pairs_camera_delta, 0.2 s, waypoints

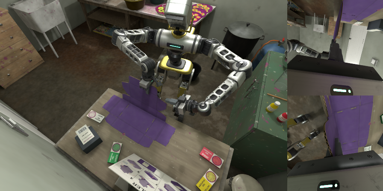R 28 -24 924, 2 63 78, -56 65 -51, 2. L 142 30 869, -77 -18 61, -57 63 -53, 0. Base. Camera 969, -5 -60 -80

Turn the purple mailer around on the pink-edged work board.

R: position x=+2 y=-7 z=-4 rotation rx=+0.2 ry=+0.0 rz=-0.1 grip=-2 | L: position x=+26 y=+16 z=-15 rotation rx=-10.5 ry=+0.1 rz=+8.7 grip=+1 | base forward=+0 left=+0 turn_left=+0.0
